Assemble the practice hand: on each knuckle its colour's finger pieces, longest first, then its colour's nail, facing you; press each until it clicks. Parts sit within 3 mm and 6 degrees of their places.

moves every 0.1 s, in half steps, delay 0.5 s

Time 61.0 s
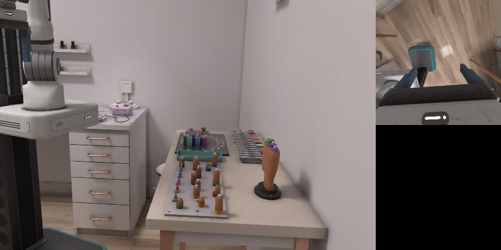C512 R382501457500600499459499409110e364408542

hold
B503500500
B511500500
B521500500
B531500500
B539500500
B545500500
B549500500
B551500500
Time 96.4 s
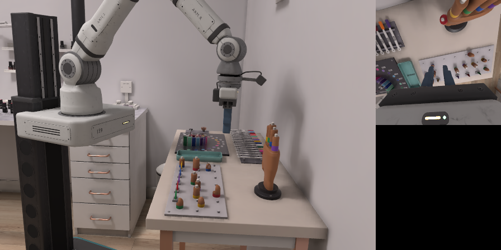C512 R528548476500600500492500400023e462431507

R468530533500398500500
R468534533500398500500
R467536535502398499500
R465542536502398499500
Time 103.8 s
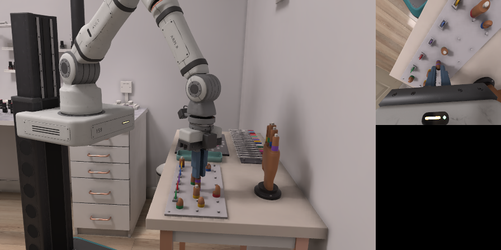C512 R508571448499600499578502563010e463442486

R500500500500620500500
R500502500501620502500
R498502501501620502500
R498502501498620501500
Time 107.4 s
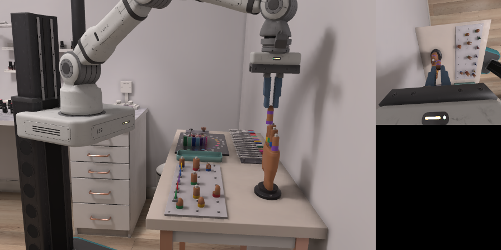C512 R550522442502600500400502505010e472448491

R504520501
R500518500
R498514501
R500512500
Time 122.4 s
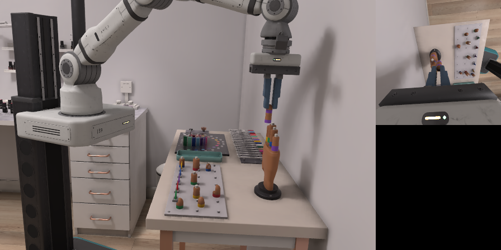C512 R550523442500600500400500505009e473449491

R525512499499500498500
R527520500
R521520500
R511520501
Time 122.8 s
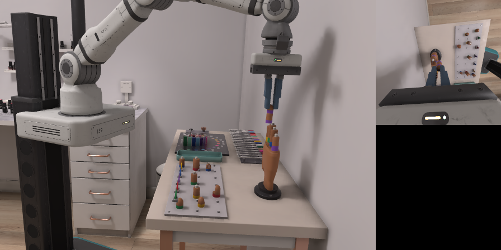C512 R550523442500600500400500505009e473449491

R504520499
R500518500
R498514501
R498512501
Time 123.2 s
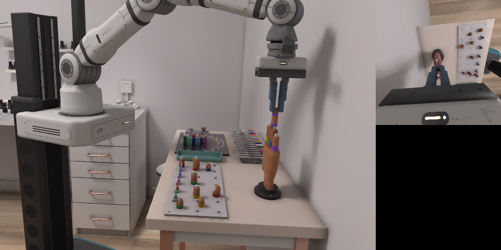C512 R554525442501600500400501505009e475453490

R500512500
R500516500
R500518500
R500526500
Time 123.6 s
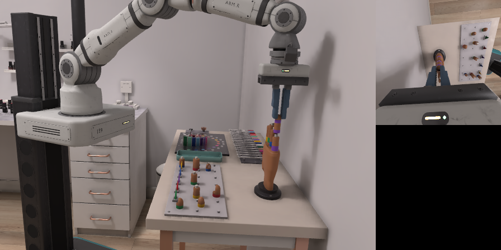C512 R556529442501600500400501505009e477456490

R500534500
R500536500
hold
hold
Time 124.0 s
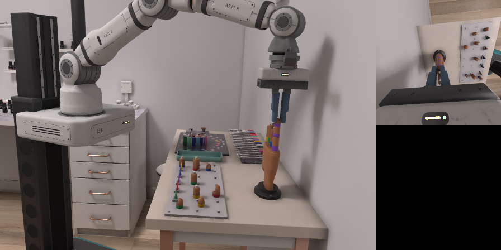C512 R556531442501600500400501505009e477456490

R500516500
R500502500501500504511
R500498500
hold
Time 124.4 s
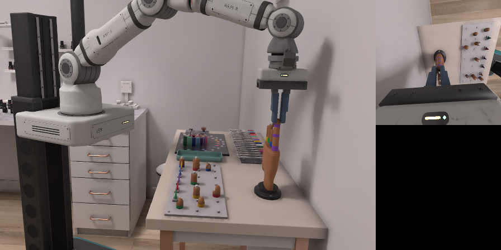C512 R556532442502600499400502505009e477456490

hold
hold
hold
R494474502
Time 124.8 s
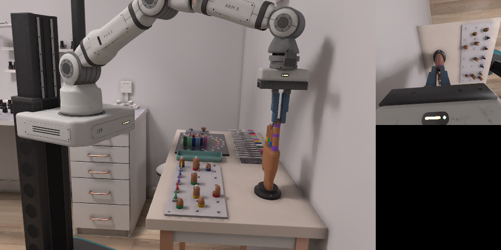C512 R556532442501600500400501505009e477456490

R482456503500498500504
R448468508499494498500
R416500520500484500500
R412532540500456500500
R430554559500430500500
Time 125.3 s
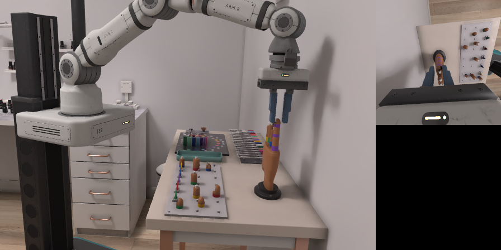C512 R556532442501600500400501505020e477456490

R450566568501412502500
R459564565501406502500
R464560561501404502500
R466556559500404500500
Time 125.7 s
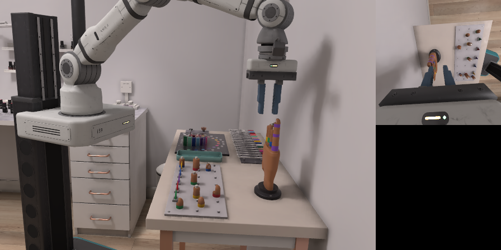C512 R546527444501600499400501500024e470445493

R466556559500404500500
R466556559500404500500
R464558561501404502500
R466562565501406502500
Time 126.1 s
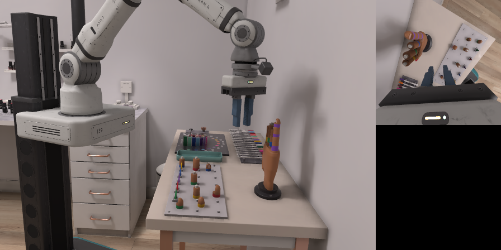C512 R535539456501600500416500446024e464436498

R465562563500414500500
R466560559500428500500
R470548547500450500500
R481536535502472501500
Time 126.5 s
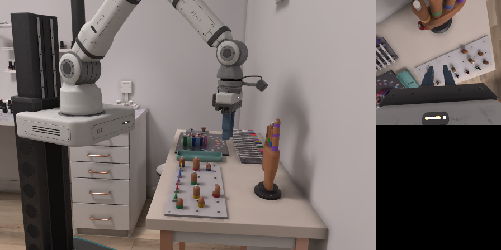C512 R528549467501600499461500408024e463434503

R491518517502488499500
R497506505
R498500501500500500500
hold
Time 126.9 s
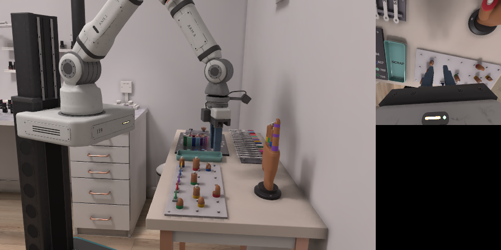C512 R520564481500600499530499404024e466434506

R500504500
R496522501
R494540500
R494546500
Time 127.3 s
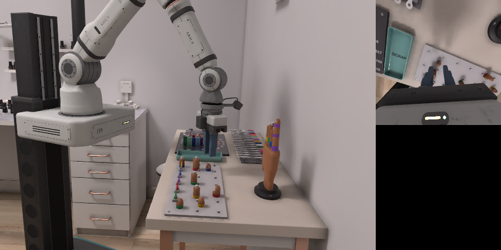C512 R518569486501600500542500409024e467435507

R498536499
R498520501
hold
hold
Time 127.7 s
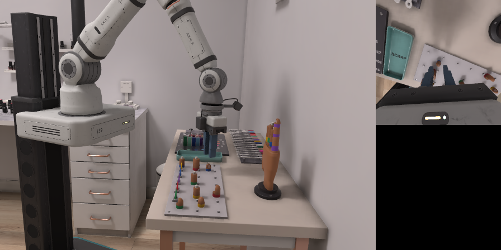C512 R518570486500600500542500409024e468436507

R500498500500500500489
hold
hold
R500500500
